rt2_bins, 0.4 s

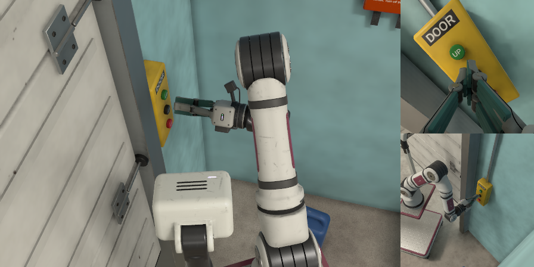R 779 100 1032, 51 86 -1, 68 -42 -60, 0. Camera -103 233 2077, 59 -12 -80, -28 -96 -6

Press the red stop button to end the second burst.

0 130 132 72 128 128 128 255
